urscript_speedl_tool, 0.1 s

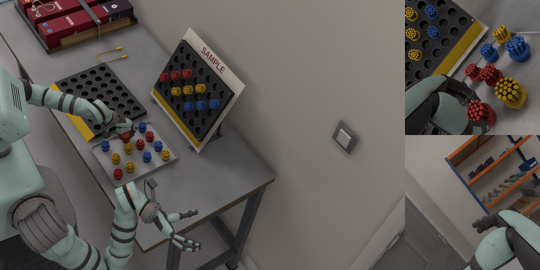R 117 1258 691, 99 8 7, 7 0 -100, 81, tips 13 -10 103, 18 89 104, 3 90 105. L -127 1653 1302, 3 100 1, -89 3 -45, 25, tips 13 -19 104, 20 -58 105, 5 -57 105. Base. Camera 2491, 8 78 63, 99 -11 0

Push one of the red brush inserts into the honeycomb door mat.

speedl(in_tool([0.000, 0.000, 0.000, 0.00, 0.00, 0.00]), a=5) # right
rq_move(0) # right
set_thumb([0.000, 0.000, 0.000]) # right
set_index([0.000, 0.000, 0.000]) # right
set_middle([0.000, 0.000, 0.000]) # right
speedl(in_tool([-0.013, 0.005, -0.069, 0.06, -0.04, 0.00]), a=5) # left
rq_move(231) # left
set_thumb([0.000, -0.043, -0.021]) # left
set_index([-0.002, 0.024, -0.010]) # left
set_middle([0.003, 0.025, -0.013]) # left
set_base([0.000, 0.000, 0.00])
